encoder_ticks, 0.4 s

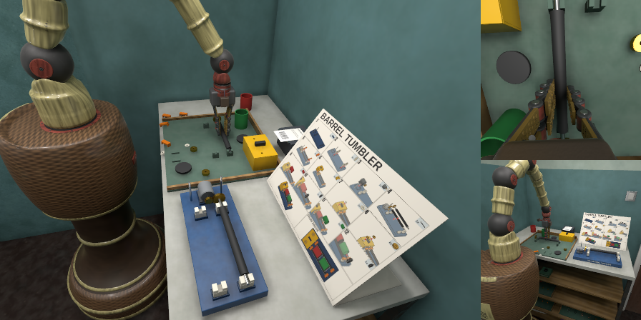R joints -4 18 34 96 0 31 89, 560 37 44, 1 0 -100, -100 -9 -1, 19. Torso joints 267. Base. Camera 448 -859 604, 17 77 -62, 98 -18 4
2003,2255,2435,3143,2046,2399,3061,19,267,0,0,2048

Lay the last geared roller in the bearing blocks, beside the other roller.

2006,2212,2413,3159,2047,2449,3058,9,268,0,0,2048
